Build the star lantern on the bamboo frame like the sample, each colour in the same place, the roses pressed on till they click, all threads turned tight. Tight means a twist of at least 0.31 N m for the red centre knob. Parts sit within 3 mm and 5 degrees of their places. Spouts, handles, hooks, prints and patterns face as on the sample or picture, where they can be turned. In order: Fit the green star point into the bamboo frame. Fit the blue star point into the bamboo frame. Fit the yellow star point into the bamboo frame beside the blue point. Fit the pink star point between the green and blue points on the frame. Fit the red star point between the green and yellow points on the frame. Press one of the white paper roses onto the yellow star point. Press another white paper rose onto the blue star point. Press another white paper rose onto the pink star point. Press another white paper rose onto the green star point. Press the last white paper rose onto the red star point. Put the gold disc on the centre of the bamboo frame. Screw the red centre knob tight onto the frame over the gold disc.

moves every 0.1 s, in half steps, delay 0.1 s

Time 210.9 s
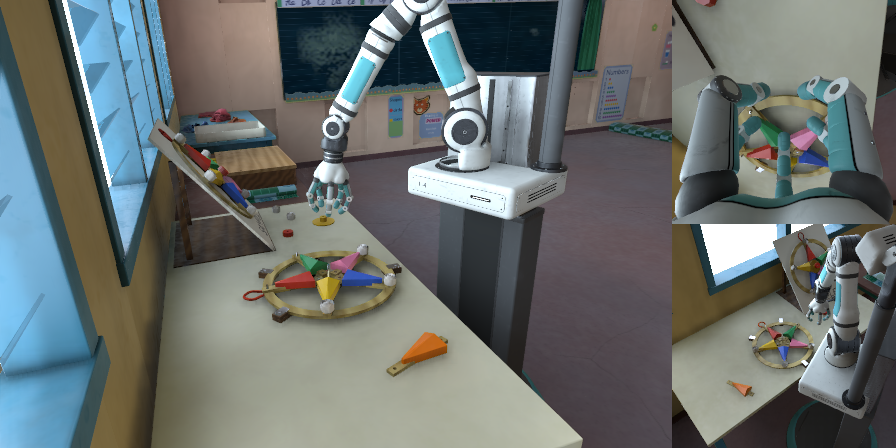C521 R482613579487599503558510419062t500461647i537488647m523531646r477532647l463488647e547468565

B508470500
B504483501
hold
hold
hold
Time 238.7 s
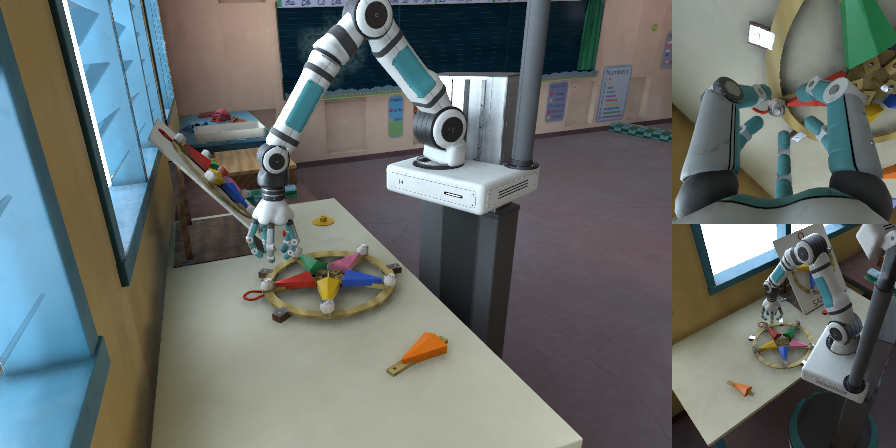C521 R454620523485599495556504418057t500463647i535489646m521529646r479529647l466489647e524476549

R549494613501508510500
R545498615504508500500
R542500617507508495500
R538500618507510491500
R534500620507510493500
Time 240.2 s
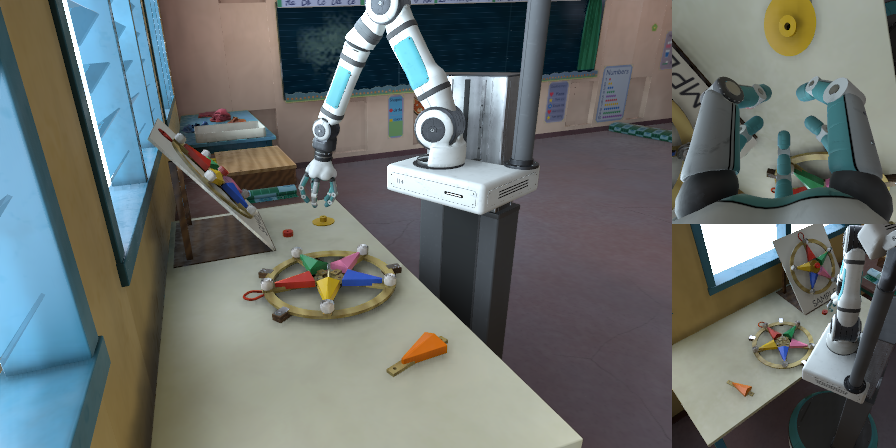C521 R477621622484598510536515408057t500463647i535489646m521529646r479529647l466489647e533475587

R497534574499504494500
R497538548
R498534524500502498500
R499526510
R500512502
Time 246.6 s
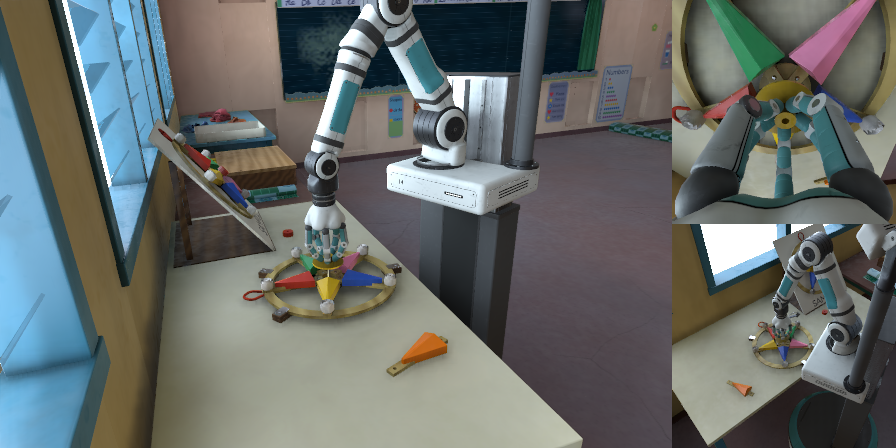C521 R487628521500600501562501421021t500485647i516495647m512517647r488516647l484495646e529475543

hold
hold
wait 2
R500500504
hold
R500498504
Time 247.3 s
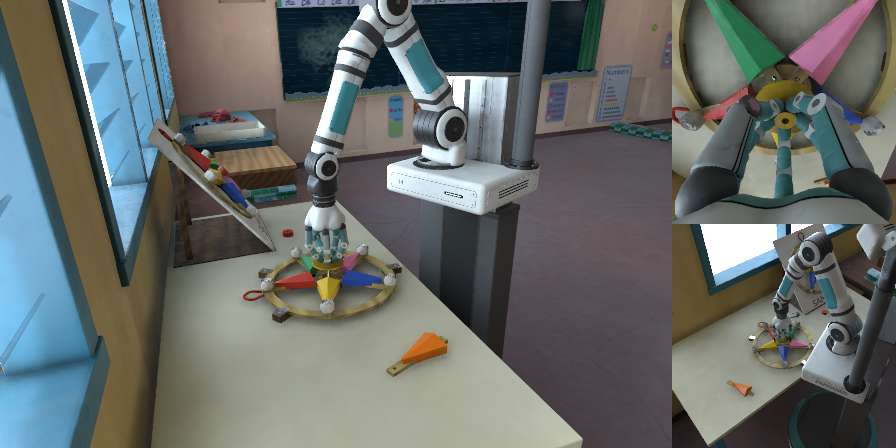C521 R486628521500600500562500421021t500485647i516495647m512517647r488516647l484495646e529475543

hold
R502498502
hold
R502502504
R501504506
hold
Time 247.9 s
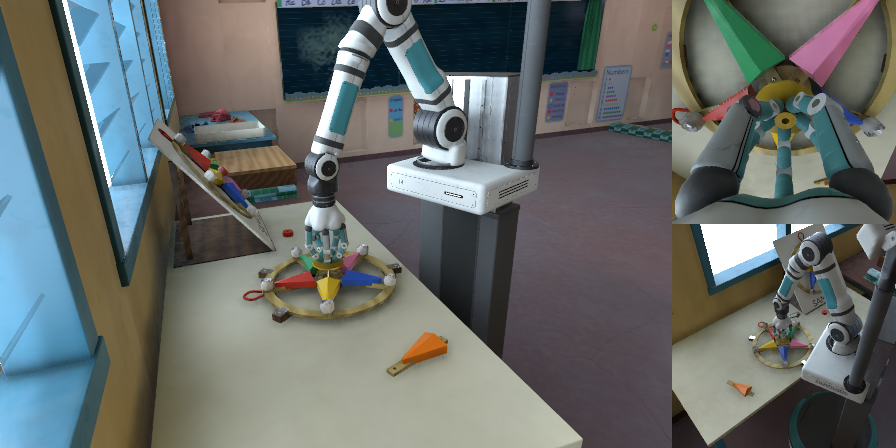C521 R487628521500600500562500421021t500485647i516495647m512517647r488516647l484495646e529475543

R502502502500500498500
R502506502
R502510502
R502516502
R500522502
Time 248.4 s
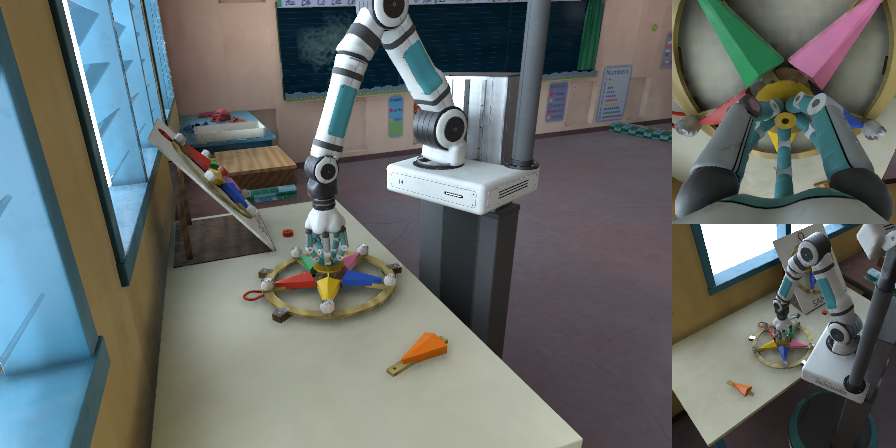C521 R487631522501600501562500421021t500485647i516495647m512517647r488516647l484495646e526477542

R500526502
R500524502
R502520502
R502514502
R502508502t500508496i489504494m490491494r509488492l509504495
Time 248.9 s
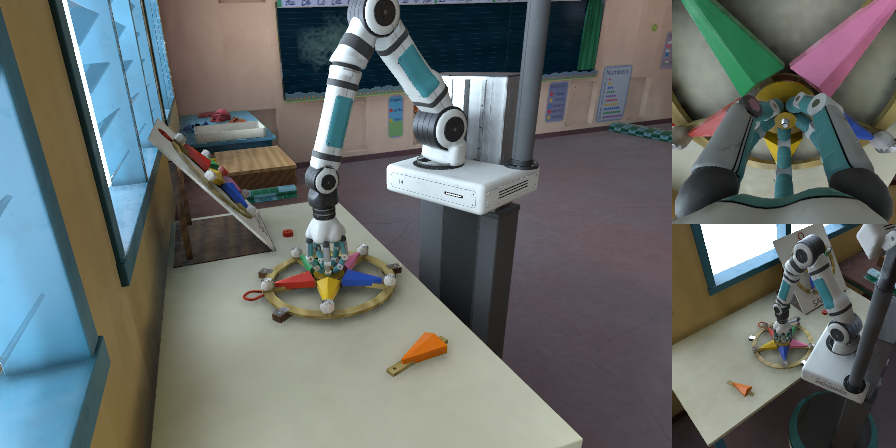C521 R487637522501600501562500421021t500485647i516495647m512517647r488516647l484495646e522481539

R500504500
hold
R502500502
hold
hold
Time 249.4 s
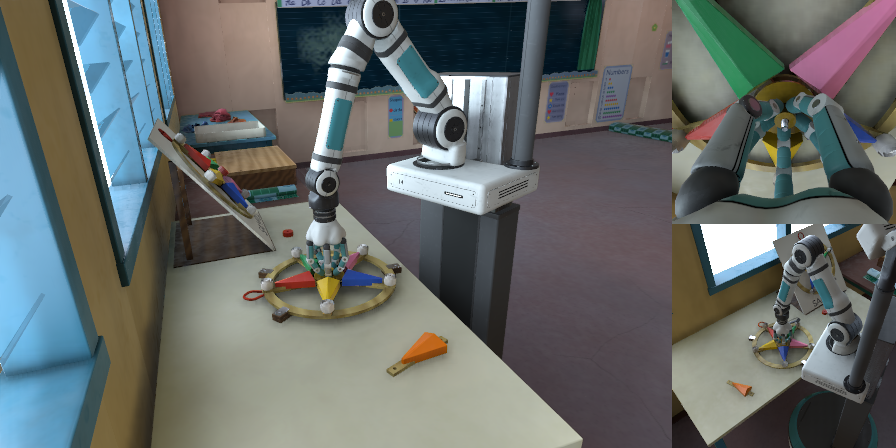C521 R487639522501600501562500421021t500485647i517495647m511517647r488516647l484495646e520482539

R500498502t500506497i492502495m493493495r507491494l507504496
Rt500502499i497501499m498497499r502497498l502501499
Rt500499500i501500500m500501500r500501500l499500500
hold
R500496500t500499500i501500500m500501500r500501500
Rt500499500m500501500l499500500
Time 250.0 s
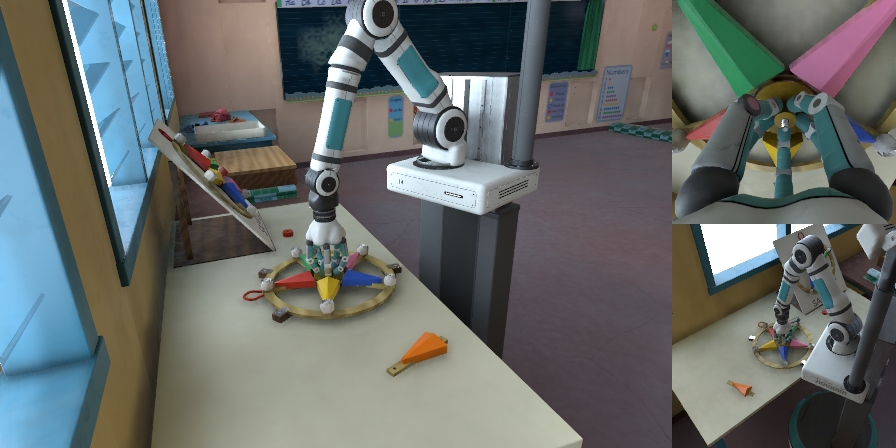C521 R487638522501600501562500421024t500484647i518495647m512518648r487518648l482494647e520481539

R502496502t500497500i503499500m502502500r498502500l497499500
R502494502t500492499i506498499m504505499r496505499l493498499
R502484502t500490499i509496499m506507499r495507499l491497499
R500470502t500488499i510496500m507508499r494508499l489496500
R499452506t500489500i511496501m507508500r494509500l489496501
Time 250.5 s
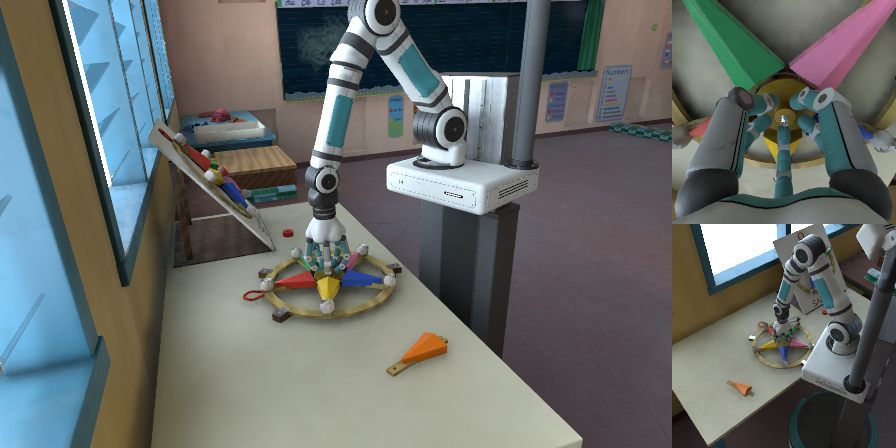C521 R487636522501600501562500421038t500475647i524493646m516523647r483523647l475492646e522480540

R495438514498500502500t500489500i511496500m507509500r494509500l489496500
R478438540497500506500t500489500i512496500m507509500r493509500l489496500
R459448570497498510500t500491500m505507500r495507500
R448464593498496516500i505498500m503503500r497504500
R445480607498496520500m500501500r500501500l498500500
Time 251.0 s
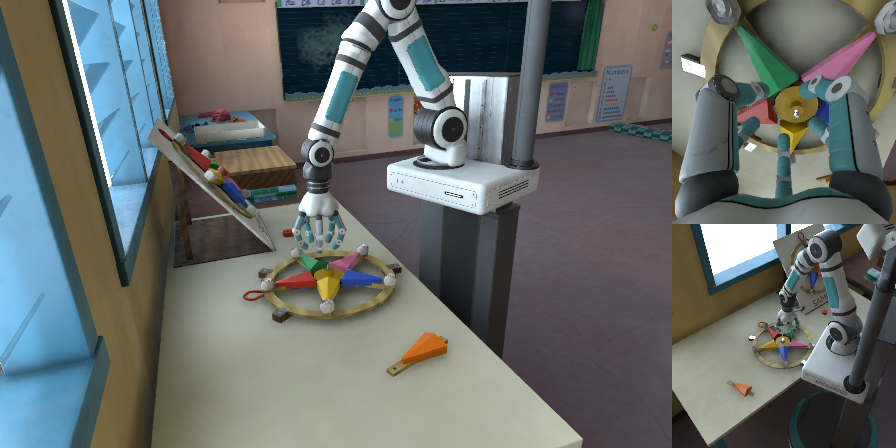C521 R480621533495600498562502422069t500459647i539488647m525535647r475535647l461487646e533472550

R445490611500498520500m499499500r501499500
R446496613504498519500
R448498615507496513500
R450500618509496509500
R452500618509498509500
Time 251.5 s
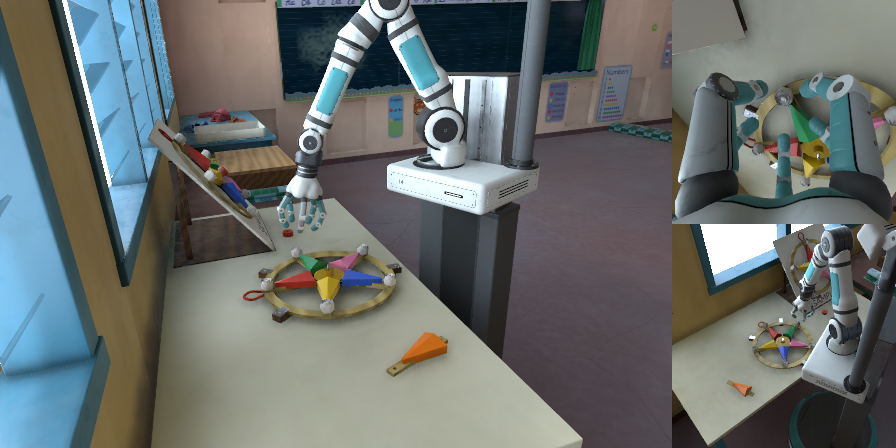C521 R464619564480598499564513424069t500458647i540487647m525534647r475534647l460487646e532471562

R454502618509498509500
R458504620512496505500
R460510619510496499500
R463520607507498493500
R467530591503498488500
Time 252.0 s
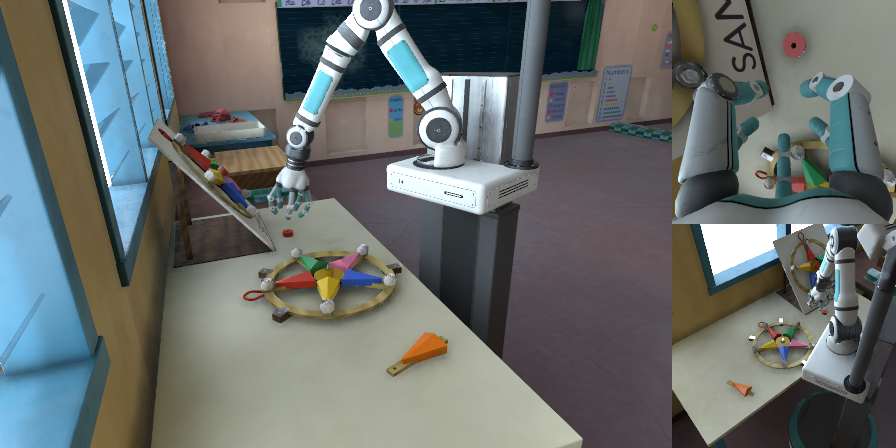C521 R452621596477597506566520427068t500458647i540487647m525534647r475534647l460487646e525476575

R477540566501498490500
R486546541501498494500
R494538519
R499526508
R502512500
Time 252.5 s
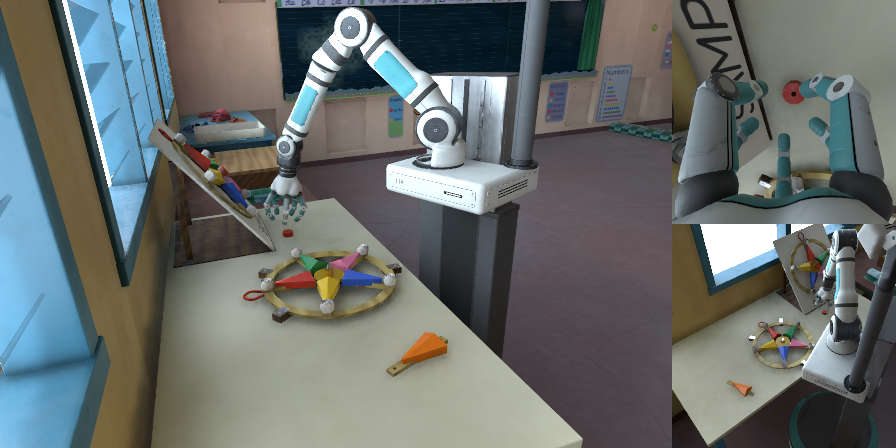C521 R447631610484598506568516428068t500458647i540487647m525534647r475534647l460487646e513486584

R502502498
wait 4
R502498498
hold
R502498498
hold
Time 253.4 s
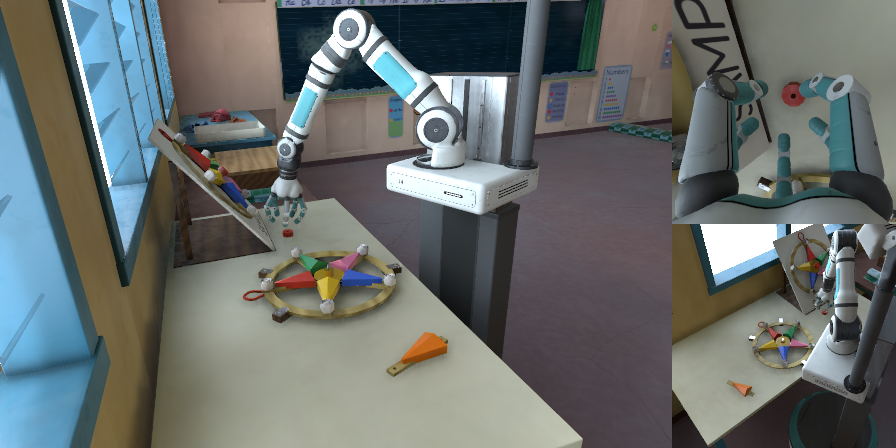C521 R448632609483598506568516429068t500458647i540487647m525534647r475534647l460487646e512487585

hold
R502510502497500492500t500502500i498501500m499498500r501498500l502500500
R503522506494500483500t500505500i495502500m497496500r503496500l505501500
R505534509494500483500t500505500m497496500r503496500
R505538507494500483500t500505500i495501500m497496500r503496500l504501500
R506538505495500487500t500505500i495501500m497496500r503496500l504502500
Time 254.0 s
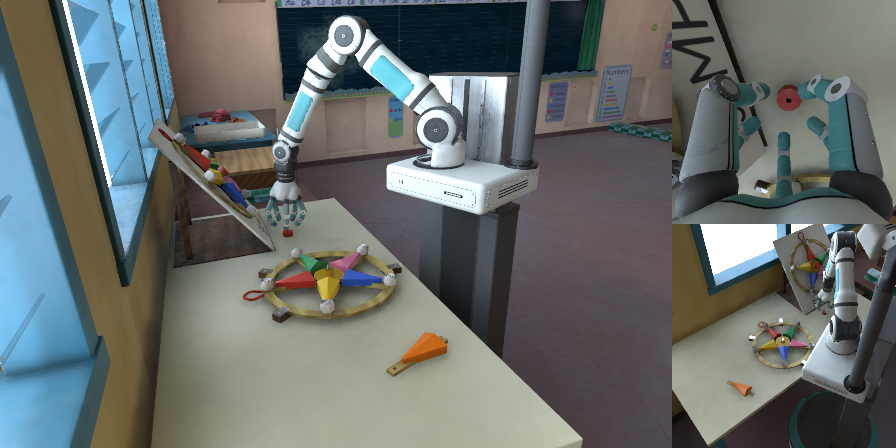C521 R448637610492600503569507428061t500462647i537488647m523531647r477531647l463488646e508492587

R504532504497500492500t500505500i495501500m497496500r503496500l504502500
R504524502t500505500i495502500m497496500r503496500l504502500
R502514500500500498500t500505500i495502500m497496500r503496500l505501500
R502506498t500505500i495502500m497496500r503496500l505501500
R500502500t500505500i495502500m497496500r503496500l505501500
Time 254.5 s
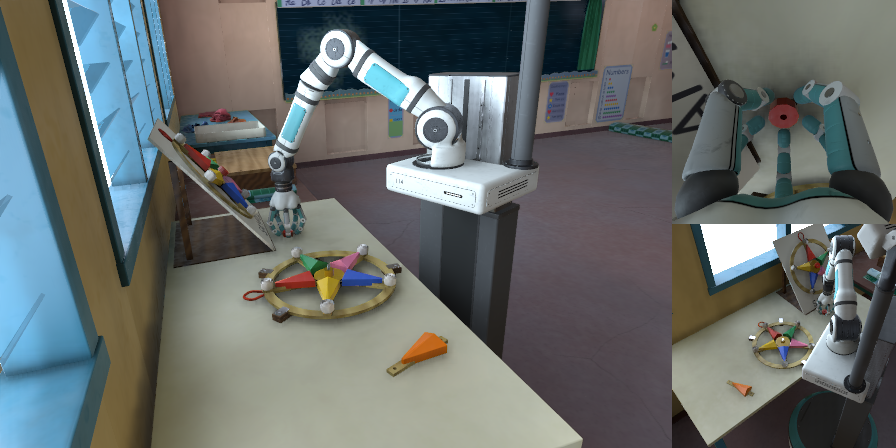C521 R449646611501600500569500428047t500469647i530490647m519526647r481526647l468490646e502499590

Rt500505500i495502500m497496500r503496500l505502500
Rt500505500i495502500m497496500r503496500l505502500
Rt500505500i495502500m497496500r503496500l505502500
Rt500505500i499500500m497496500r500499500l505501500
Rt500500499m498498500l505501500
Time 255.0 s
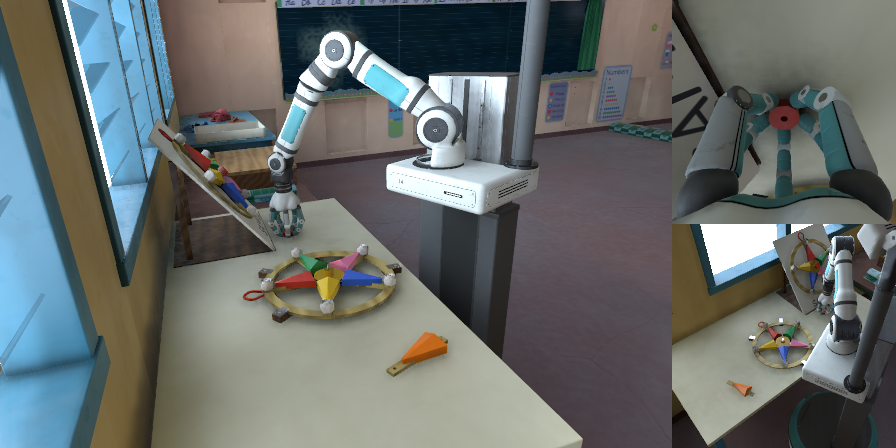C521 R449646611501600500569500428034t500476647i524492647m515521647r485521647l475492647e502499590

Rt500503498i494502497m497496497r504495497l504501498
R502496498t500507496i488504494m494491494r508489494l509503495
R502486498t500512495i483506492m491487492r511486492l514505492
R502470498l515505492
R502450498
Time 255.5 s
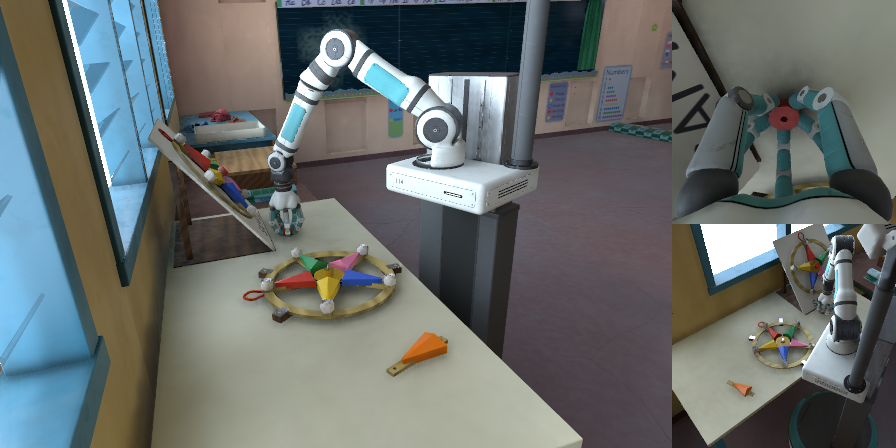C521 R449644611501600500569500428031t500478646i522493646m514519646r485520646l477493646e503499590

R505434494500498502500
R510422479503490508500m491487493
R516418459508482517500
R523430432511476527500
R531448411511470531500
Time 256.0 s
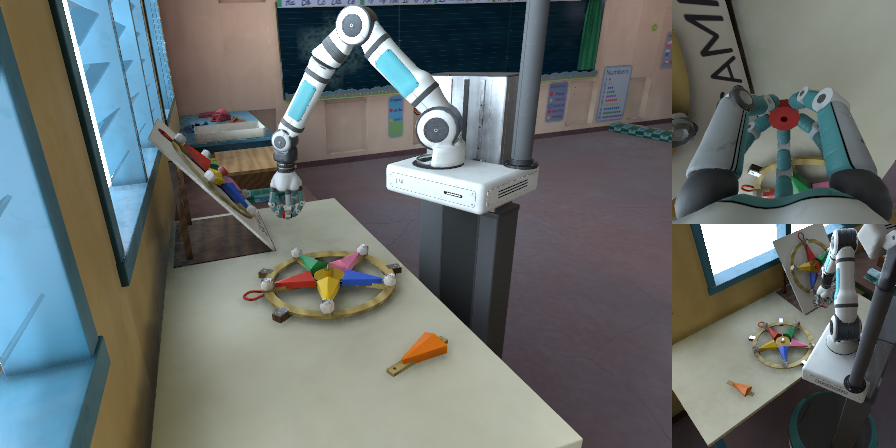C521 R451625605490599504575510435031t500478646i522493647m514519646r485520646l477493646e514485583

R537468397508464523500
R537484389505462511500
R538494387502462498500
R539500389501460492500
R543500390501460490500
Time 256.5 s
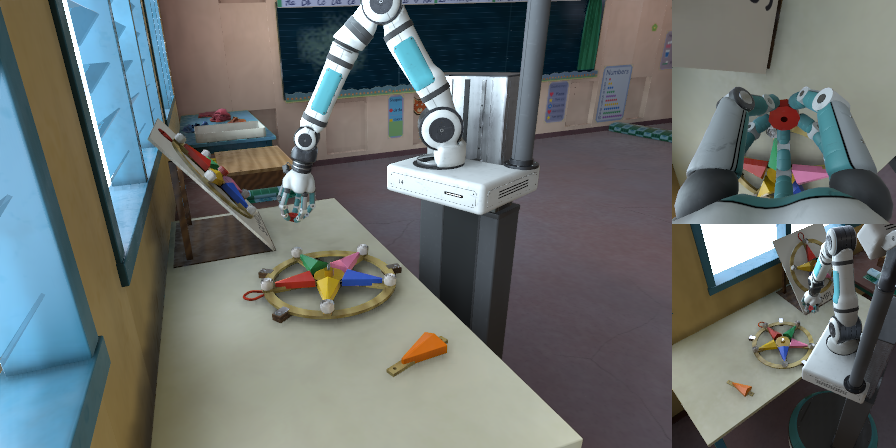C521 R460619575476597503591523466031t500478646i522493647m514519646r485520646l477493646e529473568

R546500388499462492500
R547500388499462490500
R549500390499464488500
R551502393502466482500
R553506397504468478500
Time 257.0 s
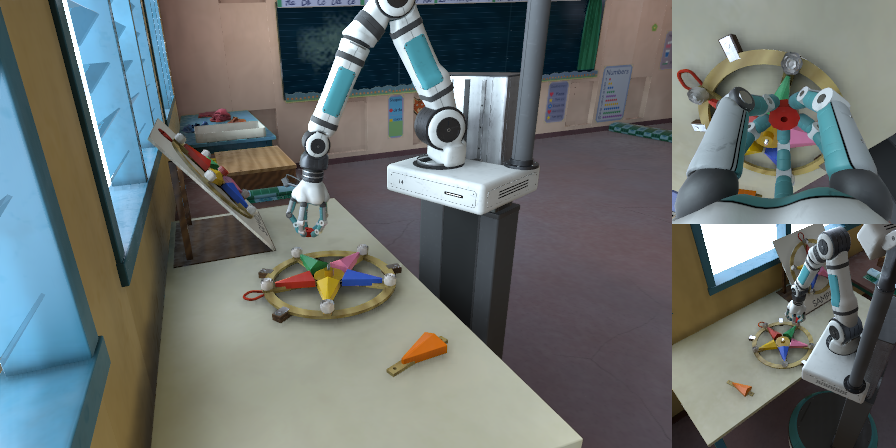C521 R474619544486599498599514501031t500478646i522493647m514519646r485520646l477493646e534470557

R550510405504474480500
R547516416504478484500
R536526437501484488500
R526536460501490494500
R512534481
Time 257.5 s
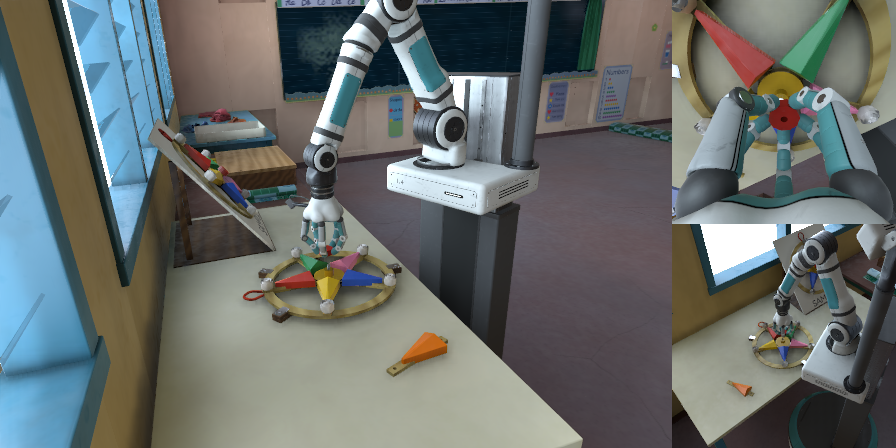C521 R486624522500600501597500523031t500478646i522493647m514519646r485520646l477493646e532473546

R502524496498498498500
R502512502
hold
hold
Ri485507493r511488493l515503493
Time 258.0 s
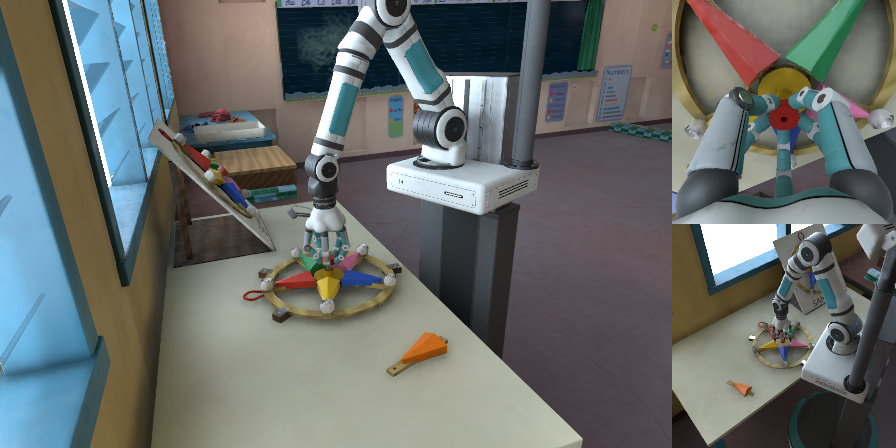C521 R487629520501600501597499524031t500478646i522493647m514519646r485520646l477493646e528476542

hold
hold
R500500504
hold
hold
R500498502
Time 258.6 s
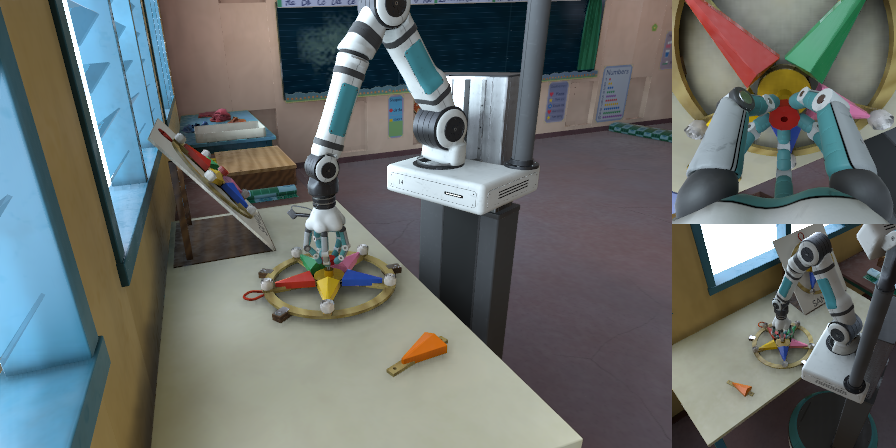C521 R487629521501600501597499524031t500478646i522493647m514519646r485520647l477493646e528476542

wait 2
R500500504
R500502504500502502500
R500502504
R502502502
R502504502
R502506502
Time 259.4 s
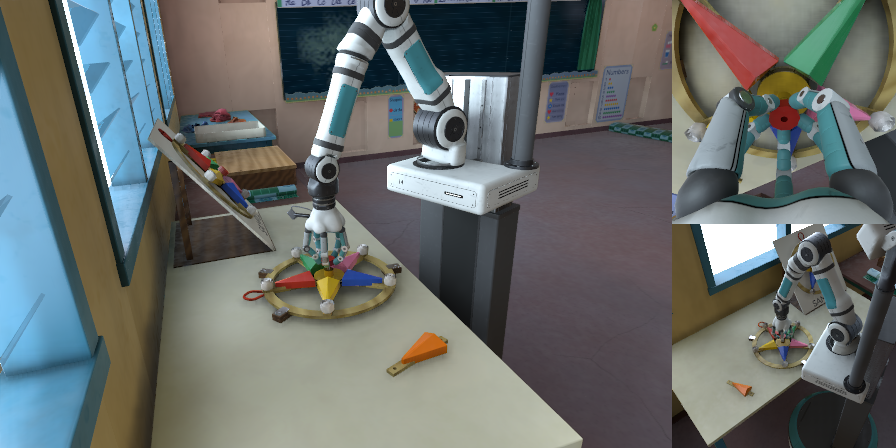C521 R487630521500600500597500523031t500478646i522493647m514519646r485520647l477493646e527476542

R502508502
R500510502
R500508502
R502506502
hold
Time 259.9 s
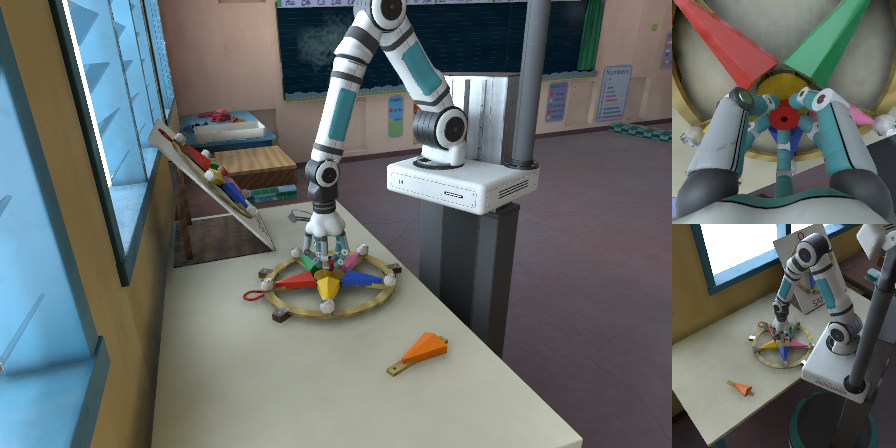C521 R487633521500600501597500523031t500478646i522493647m514519646r485520647l477493646e525478541

Ri485507492m491487492r512488493
hold
hold
R502500502498524500500
R502500502498550500500
R502500502500574500500
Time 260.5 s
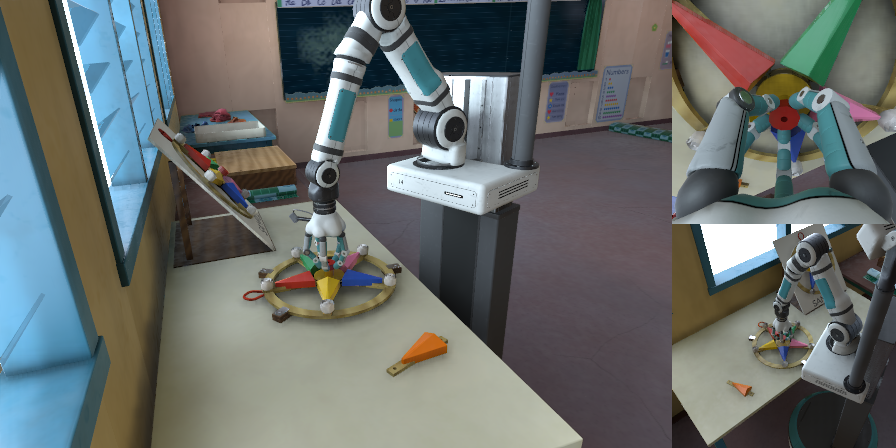C521 R487633521500600500599500511031t500478646i522493647m514519646r486520647l477493646e525478541

R502500502500594500500
R502500502500602500500
R504500502500602500500
R504500502500602500500
R504500500500604500500
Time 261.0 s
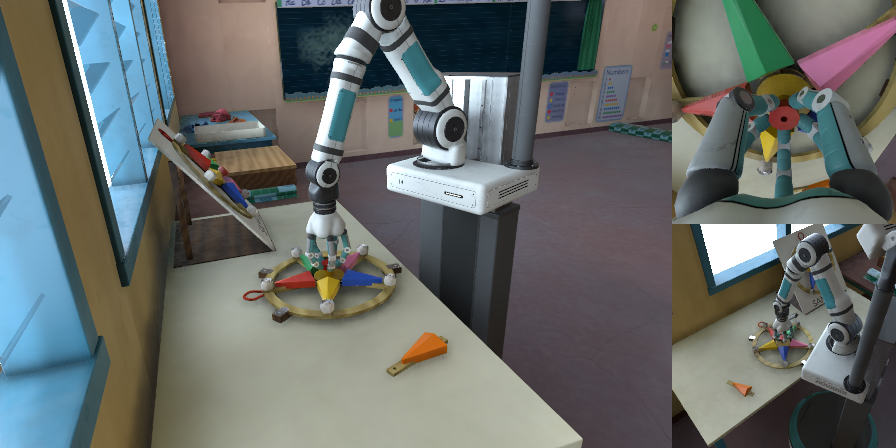C521 R487633521500600500570500429031t500478646i522493647m514519646r486520647l477493646e525478541

R504500500500604500500
R502500500500602500500
R502500500500602500500
R502500500500602500500
R502500498500602500500
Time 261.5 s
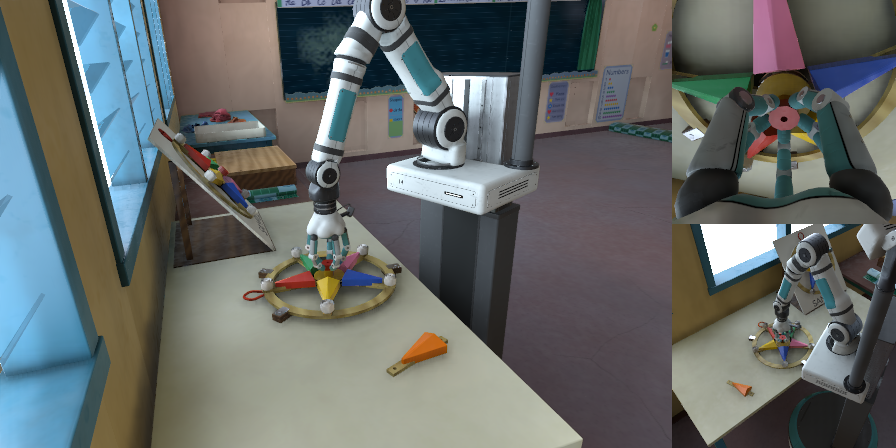C521 R487633521500600500479500402031t500478646i522493647m514519646r486520647l477493646e525478541

R502500498500604500500
R502500498500604500500
R500500498500602500500
R500500498500602500500
R500500498500602500500
